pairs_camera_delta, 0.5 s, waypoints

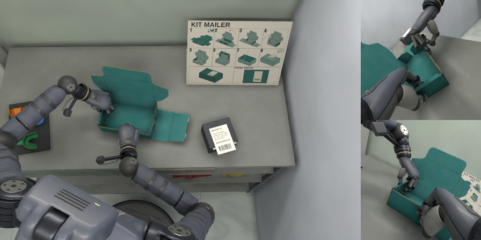R -236 52 1324, -23 -5 97, 5 -100 -4, 0, tips 21 43 81, 18 43 123, 6 44 74, -10 40 66, -22 39 60. L -320 -34 1379, 1 36 93, -99 -14 7, 3, tips 15 -34 124, 23 -51 124, 6 -52 124, -10 -43 55, -22 -41 51. Base. Camera 1314, 1 -36 -93

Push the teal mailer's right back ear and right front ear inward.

R: position x=+65 y=-2 z=-32 rotation rx=-3.8 ry=-0.7 rz=-6.5 thumb thumb_x=+0 thumb_y=+1 thumb_z=+1 index index_x=-1 index_y=+5 index_z=+1 middle middle_x=+0 middle_y=+0 middle_z=-1 ring ring_x=+0 ring_y=+0 ring_z=+0 little little_x=+0 little_y=+0 little_z=+0 | L: position x=-1 y=+6 z=+12 rotation rx=-0.7 ry=-0.3 rz=+0.2 grip=-3 thumb thumb_x=+5 thumb_y=-38 thumb_z=-19 index index_x=-4 index_y=+15 index_z=-8 middle middle_x=-1 middle_y=+16 middle_z=-10 ring ring_x=+0 ring_y=+0 ring_z=+0 little little_x=+0 little_y=+0 little_z=+0 | base forward=+0 left=+0 turn_left=+0.0
